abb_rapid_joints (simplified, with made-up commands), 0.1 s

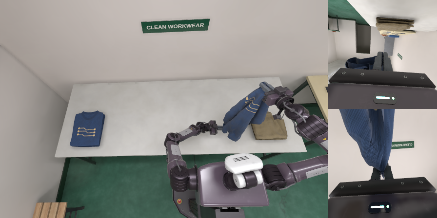R joints 153 65 -92 120 -73 2 139, 489 -206 821, 91 25 -34, -26 96 1, 8. L joints 54 10 -108 55 11 38 59, 486 -179 191, 0 -98 -21, 100 0 0, 4. Torso joints 932. Base. Camera 13 262 1554, 44 4 -90, -1 -100 -4
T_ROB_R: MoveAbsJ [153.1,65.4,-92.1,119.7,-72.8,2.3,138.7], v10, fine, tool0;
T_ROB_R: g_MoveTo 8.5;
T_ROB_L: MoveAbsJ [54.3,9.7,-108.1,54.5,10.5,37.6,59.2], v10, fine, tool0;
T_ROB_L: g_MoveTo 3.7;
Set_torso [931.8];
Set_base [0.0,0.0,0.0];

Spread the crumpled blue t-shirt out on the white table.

T_ROB_R: MoveAbsJ [153.1,65.1,-92.1,119.7,-73.0,2.1,139.0], v40, fine, tool0;
T_ROB_R: g_MoveTo 5.2;
T_ROB_L: MoveAbsJ [54.3,9.7,-108.1,54.5,10.5,37.7,59.2], v40, fine, tool0;
T_ROB_L: g_MoveTo 0.7;
Set_base [-0.9,-4.0,0.0];
